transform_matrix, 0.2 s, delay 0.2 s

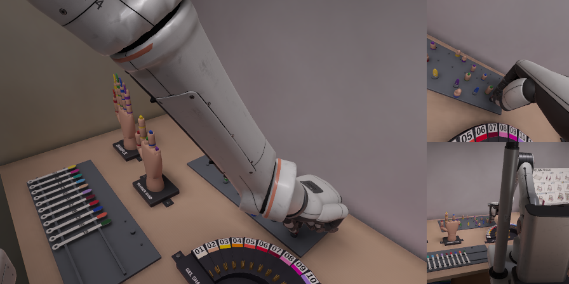R 731 109 48, 14 12 -98, 97 16 16, 0, tips 21 57 176, 23 74 178, 9 61 97, -14 57 87, -30 57 78. Base. Camera 372 -213 548, 34 77 -54, 92 -40 2
matrix: -0.178 0.974 0.137 0.731 0.979 0.162 0.124 0.109 0.098 0.156 -0.983 0.048; gripper: 0.000; thumb: 0.021 0.057 0.176; index: 0.023 0.074 0.178; middle: 0.009 0.061 0.097; ring: -0.014 0.057 0.087; little: -0.030 0.057 0.078
base: 0.000 0.000 0.000

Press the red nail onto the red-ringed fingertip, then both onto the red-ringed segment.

matrix: -0.187 0.973 0.135 0.725 0.977 0.169 0.133 0.113 0.107 0.157 -0.982 0.070; thumb: 0.023 0.071 0.171; index: 0.026 0.060 0.173; middle: 0.009 0.062 0.091; ring: -0.015 0.059 0.081; little: -0.030 0.059 0.073
